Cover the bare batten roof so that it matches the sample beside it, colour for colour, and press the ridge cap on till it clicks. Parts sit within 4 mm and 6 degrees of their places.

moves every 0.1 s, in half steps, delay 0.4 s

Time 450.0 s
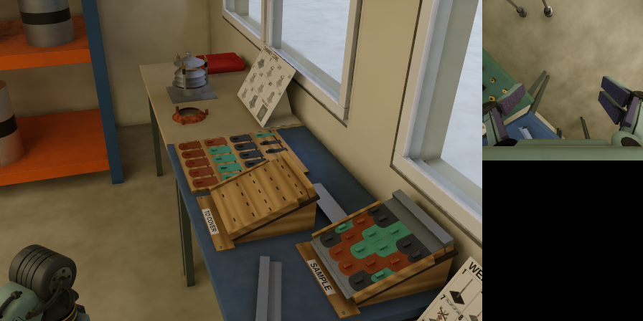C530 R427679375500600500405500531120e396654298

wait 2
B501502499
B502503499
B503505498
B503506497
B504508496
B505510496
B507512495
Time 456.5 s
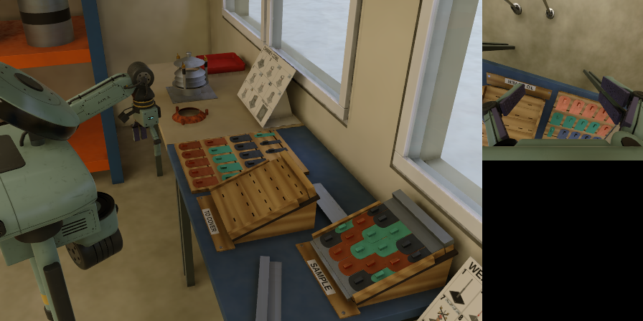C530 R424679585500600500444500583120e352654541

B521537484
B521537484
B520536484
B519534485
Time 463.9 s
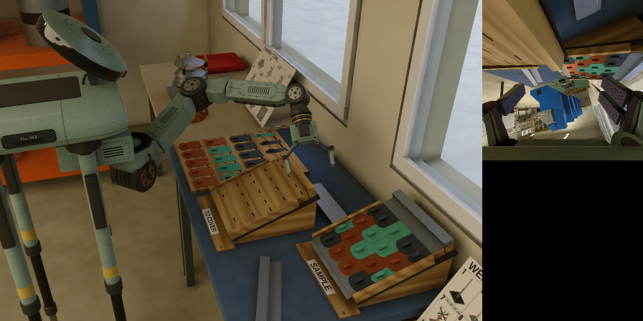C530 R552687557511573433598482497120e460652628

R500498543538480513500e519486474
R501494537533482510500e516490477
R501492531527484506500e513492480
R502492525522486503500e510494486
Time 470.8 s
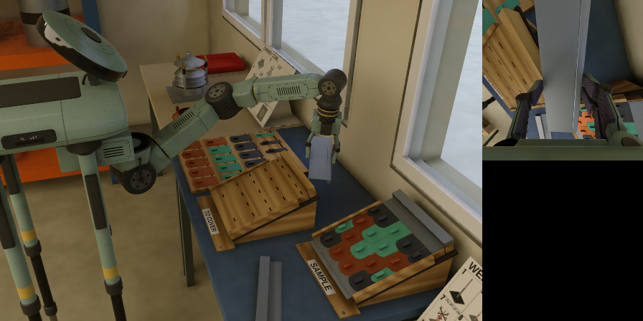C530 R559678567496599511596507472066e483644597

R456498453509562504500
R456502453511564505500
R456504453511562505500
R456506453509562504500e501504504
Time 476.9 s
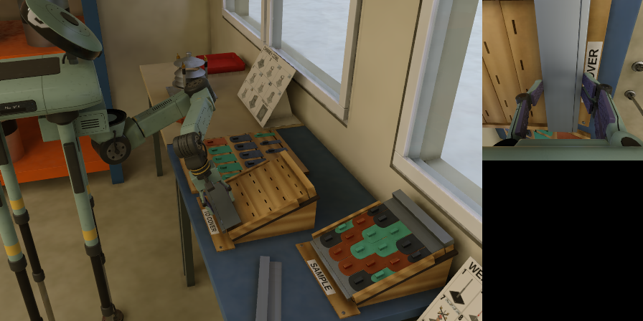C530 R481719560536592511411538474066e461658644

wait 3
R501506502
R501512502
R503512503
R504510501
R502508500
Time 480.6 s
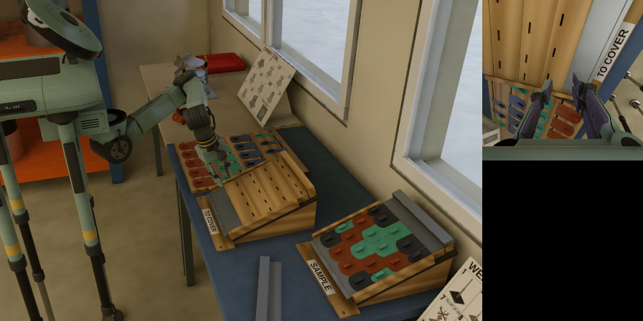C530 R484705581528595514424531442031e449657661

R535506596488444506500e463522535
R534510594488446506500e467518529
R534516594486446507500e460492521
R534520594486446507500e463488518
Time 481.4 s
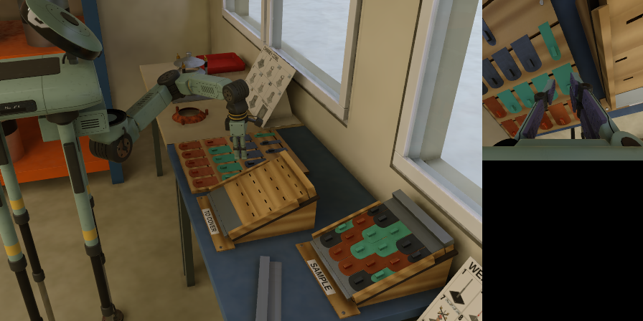C530 R499706623506600508492508401026e430662678

R513544532500490500500
R506540518
R503532507
R501522502500500500500
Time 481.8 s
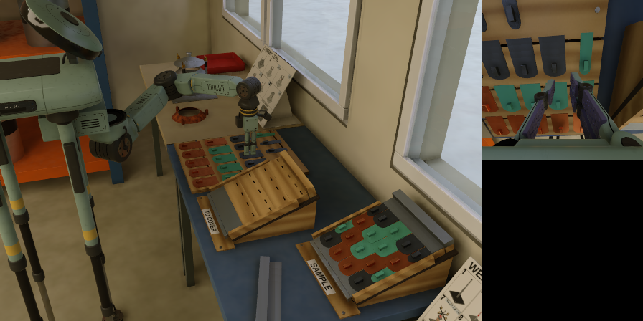C530 R506713640500600501524500403026e427665682

R500510500
hold
hold
hold
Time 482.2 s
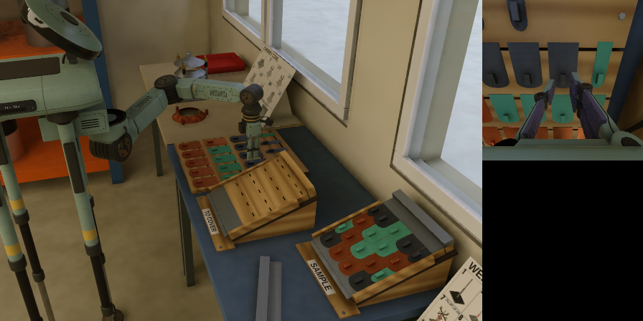C530 R508722645500600500529500404026e426670683

R500508498
R500514498
R500518498
R500518498
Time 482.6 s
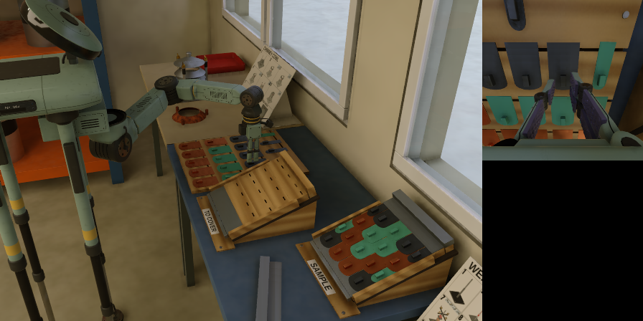C530 R508723645500600500529500404026e426670683

R500516500
R500512502
hold
hold
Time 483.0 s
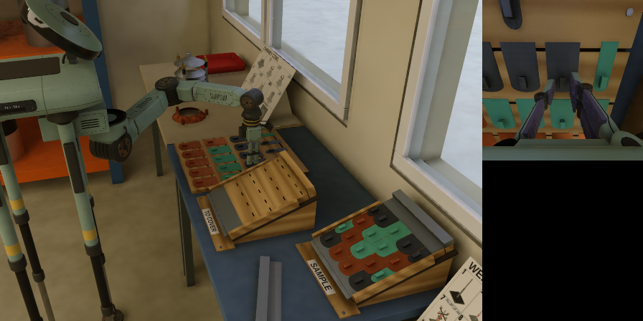C530 R508726645500600500529500404026e427671683

hold
R500500500500500500474
hold
hold
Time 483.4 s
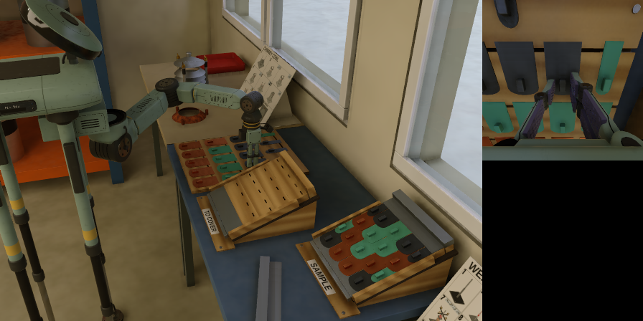C530 R508728645500600500529500404026e426673684

hold
hold
hold
R500492500
R500478500
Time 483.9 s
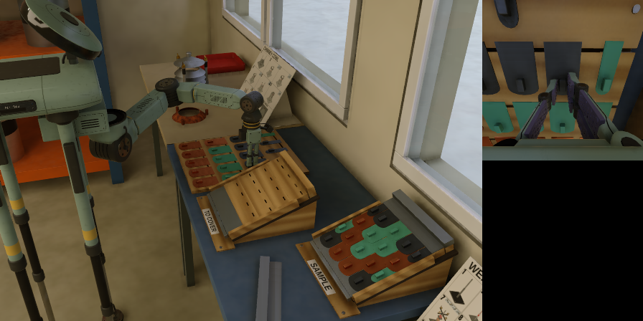C530 R508728645500600500529500404013e426673684

R499458496
R496438491
R484430470501500496500
R470434444502500492500
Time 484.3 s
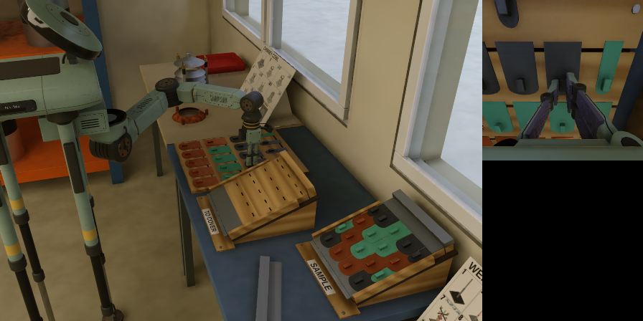C530 R508727645500600500529500404011e426672684

R458446423503500488500
R453460409503502486500e491472494
R452472405506502485500e496476493
R452480405504500484500
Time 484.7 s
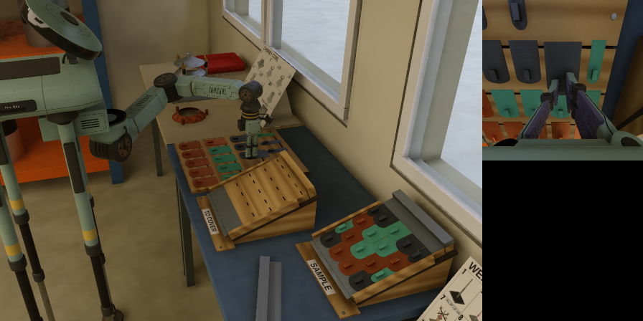C530 R505714640502600501529500404011e425664682

R451488400504500484500
R452494398504500482500e527486480
R453502401504500482500e544502477
R455508403504500484500e553496467
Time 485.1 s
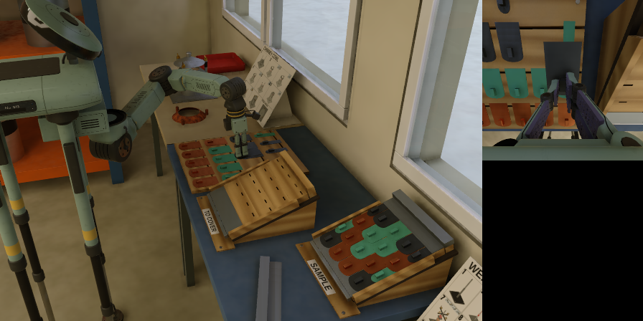C530 R495705621514599505528501404011e423657681

R460516408503500488500e567506460
R469522423502500490500e563508459
R479530440e550502462
R489536460
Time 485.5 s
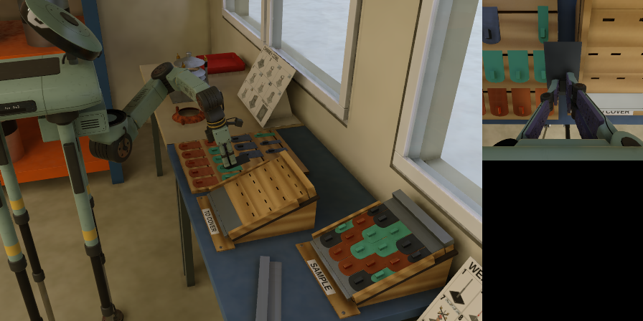C530 R486704602525596508528500404011e428655677

R499534479
R504528493
R504516499
hold
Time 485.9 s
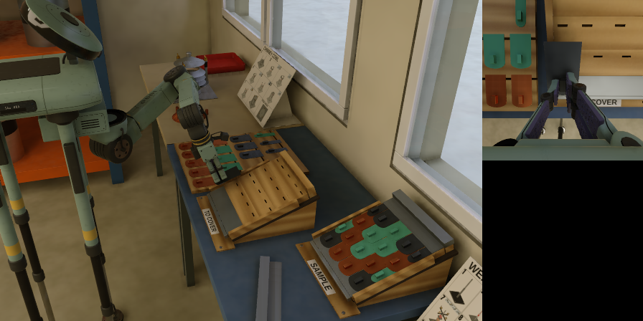C530 R478710584532594510528501404011e442655666

R500500502500500498500
R500500500
hold
hold
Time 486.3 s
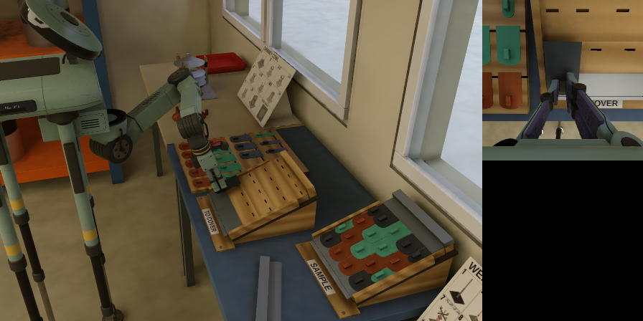C530 R479715582532594510528500404011e444657666

hold
R502504500
R504508501500500502500
R506512501
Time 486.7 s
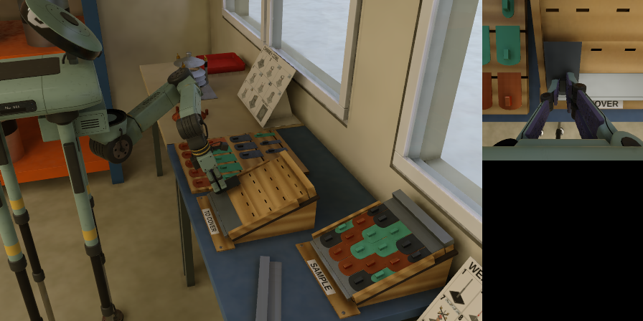C530 R479715583533594510528500404011e444656666

R504514501
R504512501
R504508501
R502504500
R500502500
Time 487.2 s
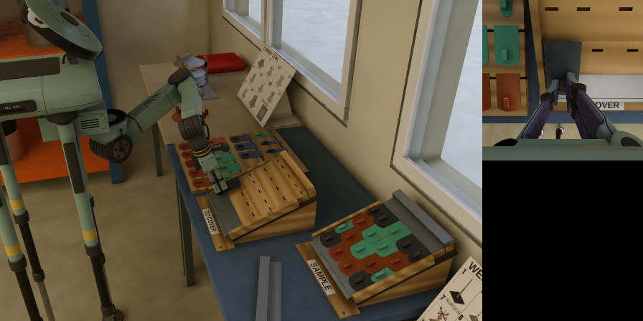C530 R480717583532594510528500404011e444657666

hold
hold
R500500500500500500515
hold
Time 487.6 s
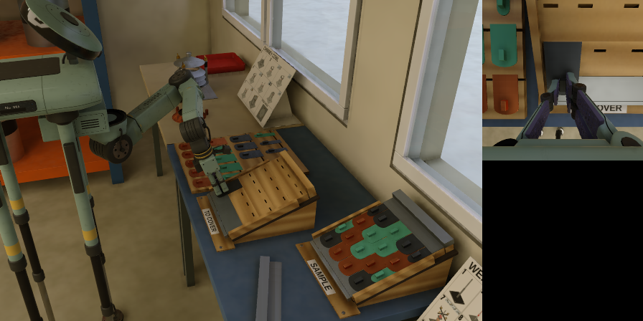C530 R480719583532594510529500404011e445658666

hold
hold
hold
hold
R500498500
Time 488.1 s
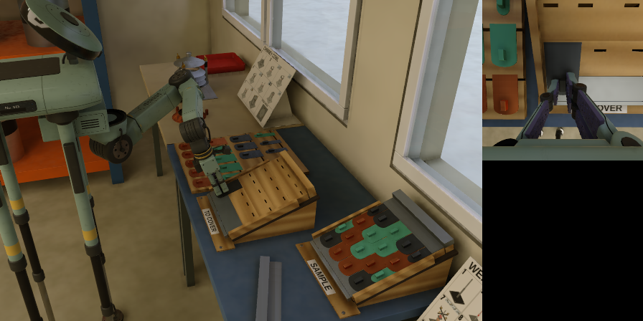C530 R480719583532594510528500404015e445658666

R496490499
R489478502
R478470515499500504500
R468470534496500509500
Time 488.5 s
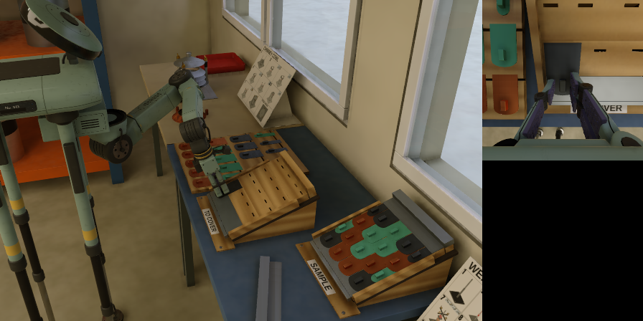C530 R480719583532594510528500404026e445658666

R456480557494500519500
R448492574492500527500e431544566
R446504580491500531500e430556562
R452516575491500529500
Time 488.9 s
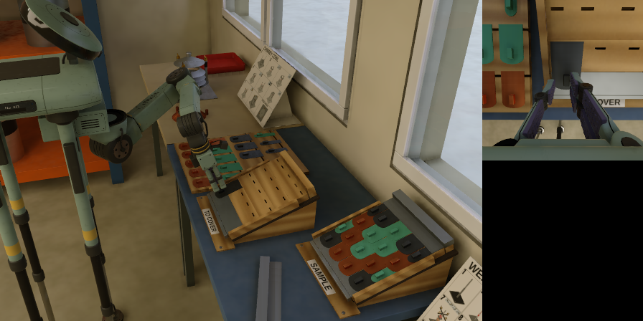C530 R477714585530595509528500404026e442657667

R460524565494500525500
R467530554495500519500e442524530
R477534536497500512500e448498519
R487534520e470494507
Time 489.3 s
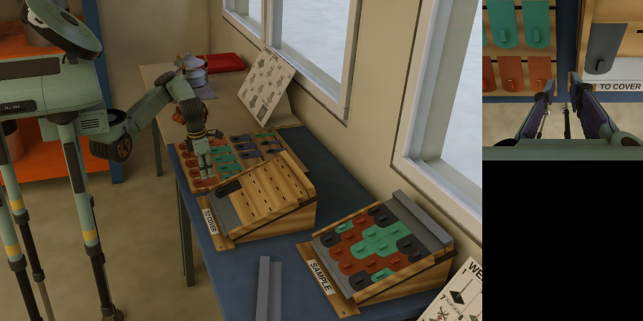C530 R465713603510599502528499404026e424668684

R495528511501500502500
R499520504
hold
hold
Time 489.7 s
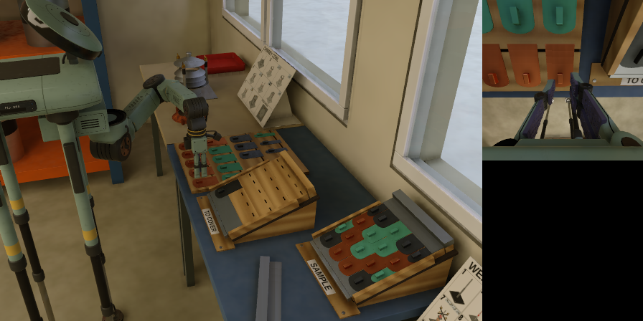C530 R460719611501600499528499404026e415671688

R500500500
hold
hold
R500506500
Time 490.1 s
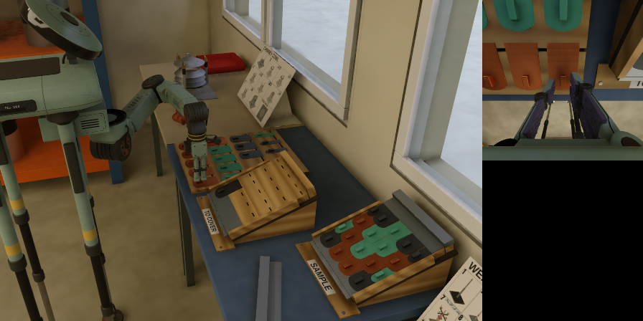C530 R460723612500600500528500404026e414671689

R500514498
R500518498
R498518500
R500514500
R500510500
R500506500
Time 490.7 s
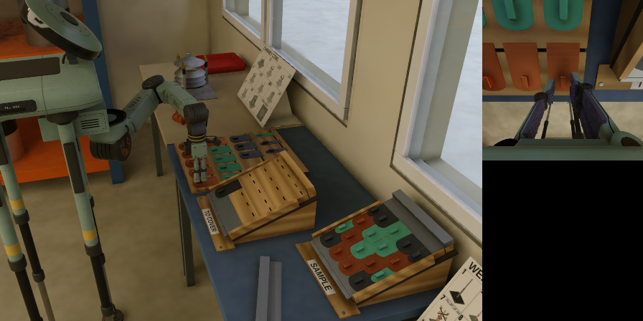C530 R460724611500600500528500404026e414672689

hold
hold
R500500500500500500474
hold
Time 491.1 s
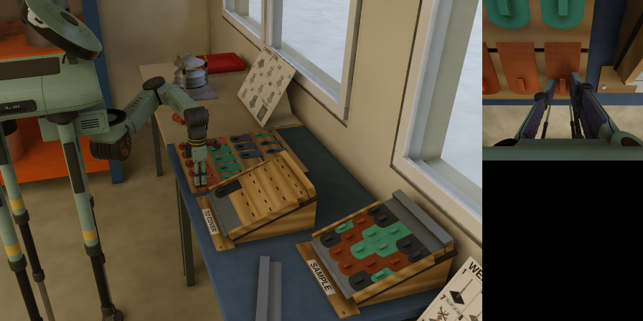C530 R460728611500600500528500404026e414673689

hold
hold
hold
hold
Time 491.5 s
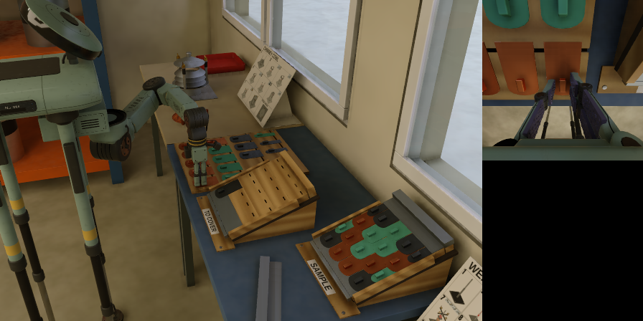C530 R460728611500600500528500404024e414673689

R500498500
R500488500
R500474500
R500456498
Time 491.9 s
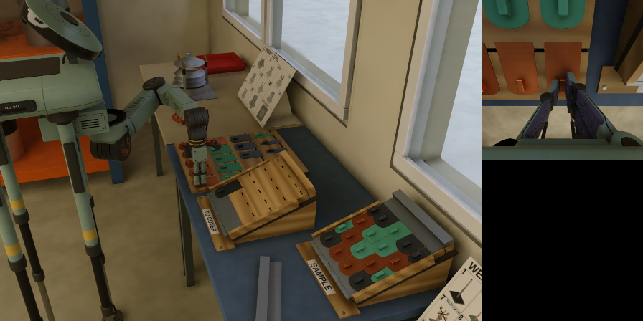C530 R460728611500600500528500404011e414673689

R504442491
R516440467501500494500
R526442440503500488500
R534454424506500483500
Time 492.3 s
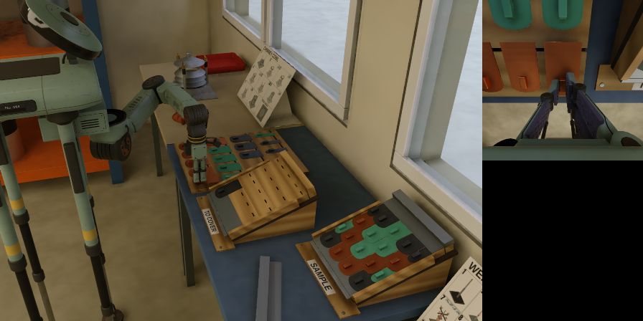C530 R460724611500600500528500404011e414672689

R540468415507500479500e576442440
R543480411505500477500e587470436
R545488412505500477500e592488431
R544496416505500477500e581486426
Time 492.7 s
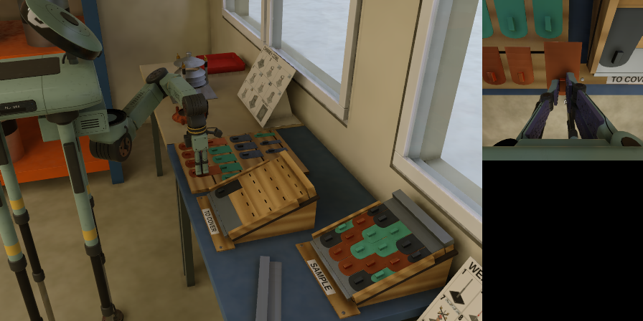C530 R464711602506600502529500404011e420663684

R540504423505500479500e578504428
R538512433504500482500e568512436
R535520449502500490500
R529526466501500494500
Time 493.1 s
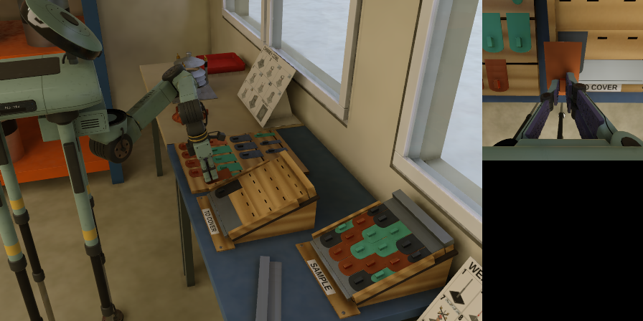C530 R473707583522597507529501404011e439654669

R521530480
R514526493
R508518500
R503510503
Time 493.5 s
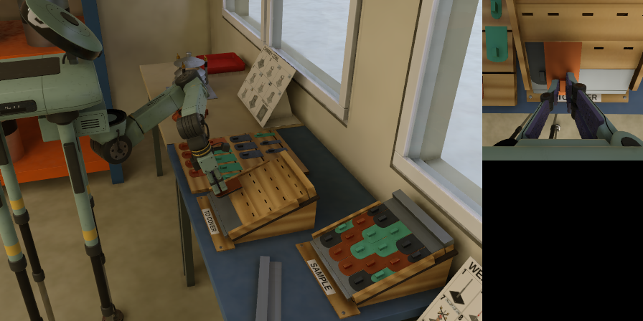C530 R480710570532594510529501404011e453654655

hold
hold
hold
hold
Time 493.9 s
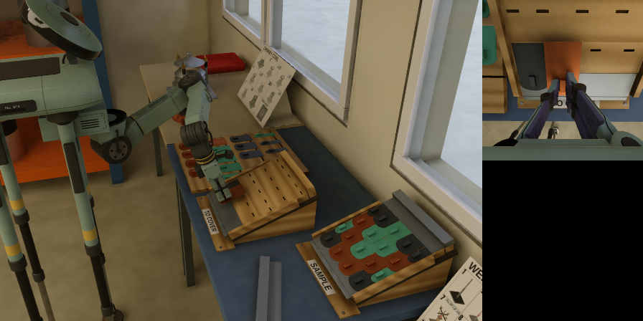C530 R483715568532594510529500404011e455656652

R502504500
R504508501
R504512501498500500500
R504514501
R504514501
R504510501
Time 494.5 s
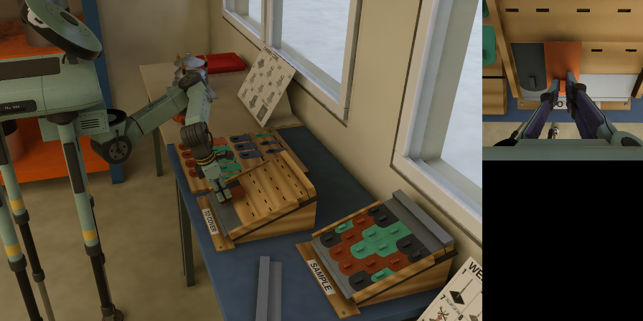C530 R483716568532594510529500404011e455656652

hold
hold
R500500500
hold
